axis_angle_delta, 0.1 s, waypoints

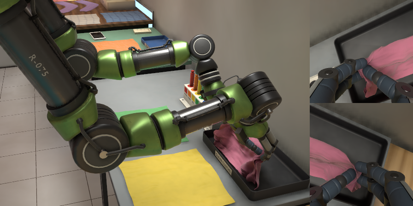R 667 -133 102, 53 0 -85, 41 -88 26, 0, tips 0 -16 144, 12 -1 145, -12 -1 146. L 671 55 100, 52 0 -85, -42 -87 -26, 0, tips 0 10 145, 12 0 146, -12 -4 146. Base. Camera 180 -770 634, 26 85 -46, 96 -29 0

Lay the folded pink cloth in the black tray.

right position: 2.7 0.0 -2.6; rotation: 0.03 -0.99 -0.12 1.7; thumb: 0.0 0.9 -0.3; index: 0.0 -0.7 -0.3; middle: 0.0 -0.8 -0.4
left position: 2.7 0.1 -2.7; rotation: 0.02 -0.96 0.29 1.8; gripper: 0.0; thumb: 0.0 -1.2 -0.5; index: 0.0 1.0 -0.5; middle: 0.0 0.9 -0.5
base: 0.0 0.0 0.0
